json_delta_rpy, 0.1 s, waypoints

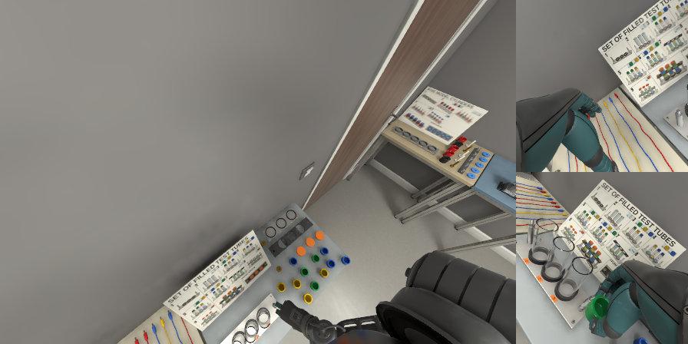R 76 -83 147, 0 0 -100, 93 36 0, 33, tips 15 22 124, 24 70 125, 6 70 125, -10 41 57. L 82 367 243, 0 0 -100, -100 2 0, 96, tips 15 12 123, 21 -106 124, 4 -106 125, -13 -107 122. Base. Camera 217 -43 1057, 45 -34 -83, -60 -80 0

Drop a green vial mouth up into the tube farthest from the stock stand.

{"right": {"position": {"x": 6.6, "y": 43.8, "z": 27.0}, "rotation": {"roll": -0.1, "pitch": 0.0, "yaw": -1.3}, "grip": 0.20, "thumb": {"thumb_x": 0.9, "thumb_y": 13.2, "thumb_z": -2.8}, "index": {"index_x": -1.0, "index_y": -8.1, "index_z": -1.7}, "middle": {"middle_x": -0.1, "middle_y": -5.1, "middle_z": -1.7}, "ring": {"ring_x": 0.0, "ring_y": 0.2, "ring_z": -0.5}}, "left": {"position": {"x": -0.2, "y": 0.3, "z": 0.3}, "rotation": {"roll": 0.1, "pitch": -0.5, "yaw": 0.0}, "middle": {"middle_x": 0.0, "middle_y": 0.1, "middle_z": 0.0}}, "base": {"forward": 0.1, "left": 0.4, "turn_left": 0.0}}
